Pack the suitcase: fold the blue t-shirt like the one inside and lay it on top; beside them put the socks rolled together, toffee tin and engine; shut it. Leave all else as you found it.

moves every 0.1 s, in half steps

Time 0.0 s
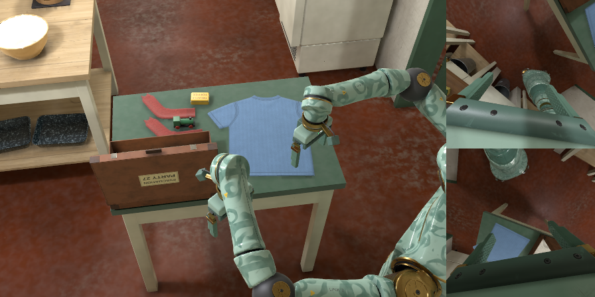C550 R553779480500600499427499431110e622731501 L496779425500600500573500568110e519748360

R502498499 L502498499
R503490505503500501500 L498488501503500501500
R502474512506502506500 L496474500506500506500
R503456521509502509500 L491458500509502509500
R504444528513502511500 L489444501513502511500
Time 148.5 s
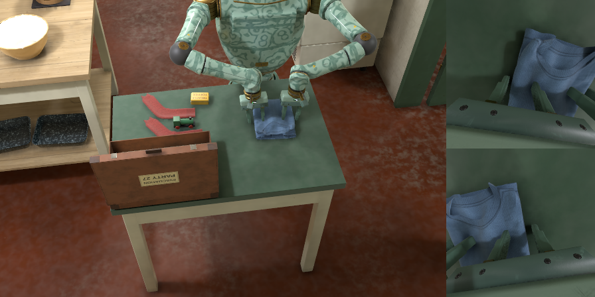C550 R523881609513598487401512490046e449804628 L558881612489598485401488494047e630809646

hold
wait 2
R501500502 L500500500
R501502502 L498502501
R503504501 L498504501502498499500
R502506499 L500506500
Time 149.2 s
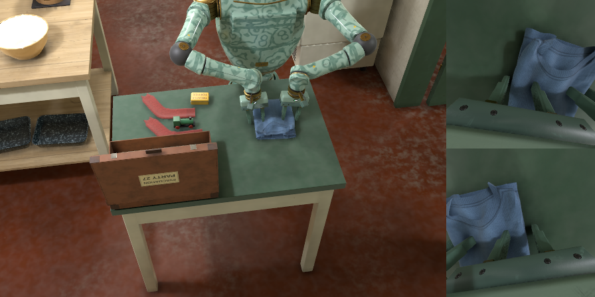C550 R523882609513598487401512490046e449805628 L558881612489598486401488494047e630809645

L500506500
R500504500
R500504500 L500502500
R500504500
R500504500 L500504500
hold
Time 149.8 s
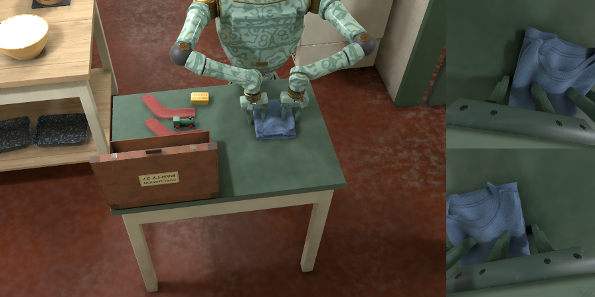C550 R523882609513598487401512490046e449805628 L558882612489598486401488493047e630810645

R500504500 L500504500
R500506500
R500506500500500500495 L499504498500500500494
R503504501501500497500 L497504499499502503500
R504504500503500496494 L496504500497502504489
R504504500502500495500 L496504500498500505500
R503504501500500496494 L497504499500500504493
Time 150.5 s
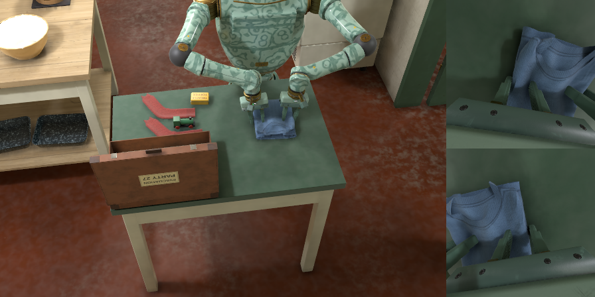C550 R524883609517598488402516490036e448806628 L557882611485598485401484494036e631811646

R503504501500500496500 L496506500500500504500
R502506499500500496493 L496506500500500504494
R504506500500498496500 L496506500500502504500
R503506501500498496494 L497506499500502504494
R503506501502500495500 L495506498499500507500
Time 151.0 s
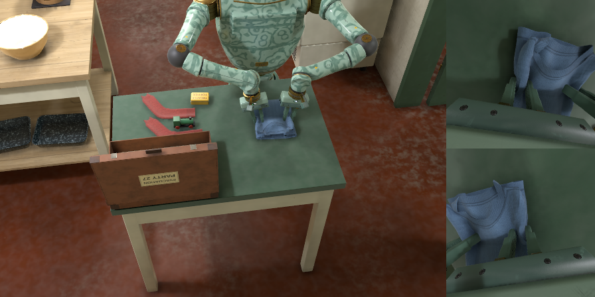C550 R526882609523597488403521489020e446808629 L556882611480597485402479495020e632812647

R502506499502500495494 L496506500498500505494
R504506500 L496506500500502504500
R503506501501500497494 L497506499500502504494
R503506501502500495500 L497506499500500504500
R501508502502500495495 L497506499500500504495
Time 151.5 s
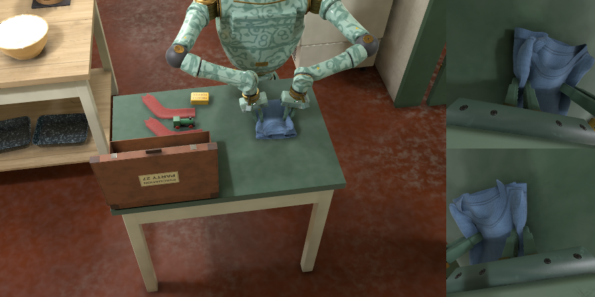C550 R527882609527595489404526489011e444810629 L555882611475596485404474496011e633814648

R500508500
hold
R498506501 L501506502
hold
R497508499
L501508502
hold
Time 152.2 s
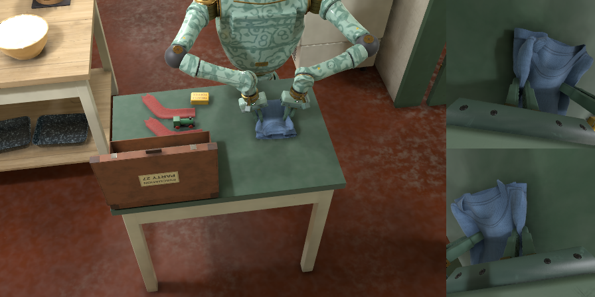C550 R527882609529595489405528489008e443810630 L555882611473595484404472496009e634814649

R498506501
hold
L501506502
R498508501
hold
L500508500
hold
hold
L501506502
hold
hold
L500508500
R497506499
hold
R498508501 L501506502
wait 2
L500508500
hold
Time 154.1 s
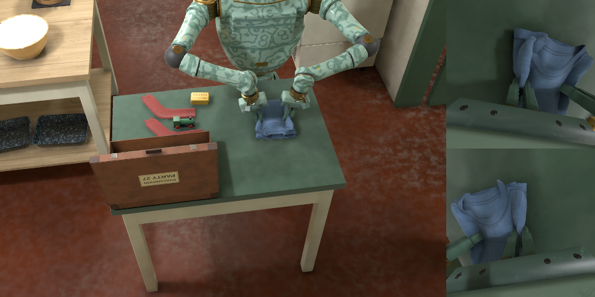C550 R527882609529595489405528489008e443810630 L555882611473595484404472496008e634814649

hold
L501506502
hold
hold
L500508500
hold
hold
L501506502
hold
hold
L500508500
hold
R497506499
L501506502
R498508501
hold
L500508500
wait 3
L501506502
hold
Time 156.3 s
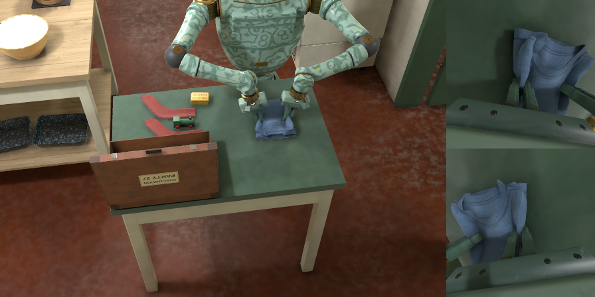C550 R527882609529595489405528489008e443810630 L555882611473595484404472496008e634814649

hold
L500508500
hold
hold
L501506502
hold
hold
L500508500
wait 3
R498500501 L501500502
R498494501 L501494502
R498488501 L500488500
